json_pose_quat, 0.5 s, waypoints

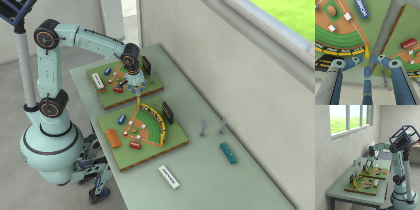R 322 -233 149, 11 4 -99, 44 89 8, 25, tips 0 -21 147, 18 10 146, -18 11 146. Base. Camera -220 -1094 1154, 41 53 -74, 78 -62 -1
{"arm": {"position": [0.322, -0.233, 0.149], "rotation": [0.047, 0.229, 0.972, 0.030], "gripper": 0.025, "thumb": [0.000, -0.021, 0.147], "index": [0.018, 0.010, 0.146], "middle": [-0.018, 0.011, 0.146]}, "base": [0.000, 0.000, 0.000]}

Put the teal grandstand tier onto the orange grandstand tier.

{"arm": {"position": [0.323, -0.233, 0.153], "rotation": [0.046, 0.229, 0.972, 0.031], "gripper": 0.026}, "base": [0.000, -0.001, 0.000]}
